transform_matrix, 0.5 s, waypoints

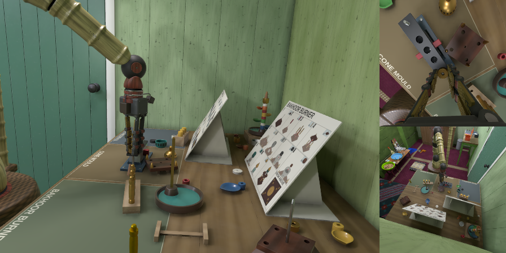R 446 207 84, 0 0 -100, 84 -54 0, 27. Base. Camera 658 -678 374, -2 97 -22, 100 3 6
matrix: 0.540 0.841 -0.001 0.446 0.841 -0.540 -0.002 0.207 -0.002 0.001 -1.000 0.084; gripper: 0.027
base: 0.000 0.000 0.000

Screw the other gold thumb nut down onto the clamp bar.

matrix: 0.763 0.647 -0.002 0.446 0.647 -0.763 -0.003 0.208 -0.003 0.001 -1.000 0.084; gripper: 0.038
